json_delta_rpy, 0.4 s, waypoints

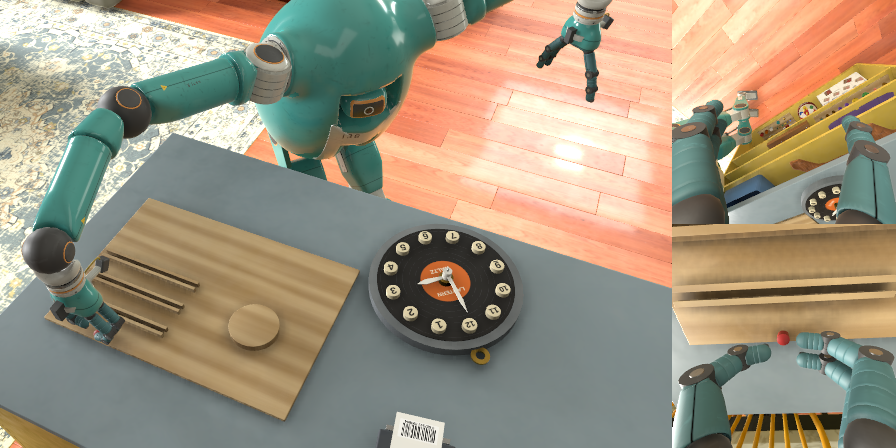R 398 -732 33, 0 0 -100, 79 62 0, 25, tips 0 -22 129, 12 20 131, -12 20 131. L 371 382 186, 0 0 -100, 100 -2 0, 126, tips 0 75 145, 12 -74 147, -12 -74 146. Base. Camera 1113 -623 986, -58 32 -75, 48 88 0

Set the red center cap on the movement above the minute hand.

{"right": {"position": {"x": -2.0, "y": -1.0, "z": -26.0}, "rotation": {"roll": 0.0, "pitch": 0.0, "yaw": -0.5}, "grip": 0.20, "thumb": {"thumb_x": 0.0, "thumb_y": -0.6, "thumb_z": 0.1}, "index": {"index_x": 0.0, "index_y": 0.1, "index_z": -0.1}, "middle": {"middle_x": 0.0, "middle_y": 0.1, "middle_z": -0.1}}, "left": {"position": {"x": -0.2, "y": -0.1, "z": 0.0}, "index": {"index_x": 0.0, "index_y": 0.7, "index_z": -0.4}, "middle": {"middle_x": 0.0, "middle_y": -0.1, "middle_z": -0.1}}}
